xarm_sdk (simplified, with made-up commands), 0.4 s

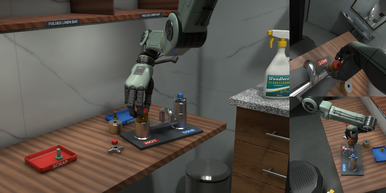R 471 -295 111, 0 0 -100, -6 100 0, 46, tips 20 23 148, 30 88 150, 8 89 150, -13 48 80. Camera -122 720 517, 48 -83 -29, -87 -49 -1
arm.set_servo_cartesian([471.3, -295.1, 111.0, 179.9, 0.1, -176.3])
arm.set_gripper_position(340)
arm.move_thumb(19.8, 23.4, 148.3)
arm.move_index(30.5, 88.3, 149.9)
arm.move_middle(7.8, 88.8, 149.6)
arm.move_ring(-13.3, 48.5, 79.7)

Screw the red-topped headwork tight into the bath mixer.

arm.set_servo_cartesian([472.2, -295.7, 111.1, 180.0, 0.1, -176.5])
arm.set_gripper_position(307)
arm.move_thumb(19.8, 26.4, 148.3)
arm.move_index(30.5, 84.8, 149.9)
arm.move_middle(7.8, 85.8, 149.6)
arm.move_ring(-13.3, 48.5, 79.8)
